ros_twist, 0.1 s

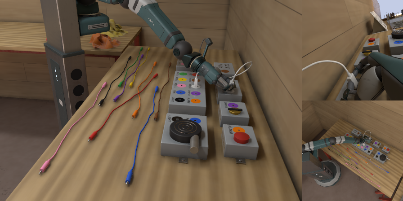R 194 -860 65, 64 -58 -50, -69 -73 -4, 6, tips 18 32 106, 19 61 108, 7 45 63. Base. Camera -600 -1399 481, 54 70 -46, 79 -61 0

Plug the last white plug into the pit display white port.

twist: {linear: {x: 0.001, y: 0.015, z: -0.006}, angular: {x: 0.10, y: 0.21, z: 0.05}}
gripper: {position: 0.000}
thumb: {thumb_x: 0.000, thumb_y: 0.000, thumb_z: 0.000}
index: {index_x: 0.000, index_y: 0.000, index_z: 0.000}
middle: {middle_x: 0.000, middle_y: 0.000, middle_z: 0.000}
cmd_vel: {linear: {x: 0.000, y: 0.000}, angular: {z: 0.00}}
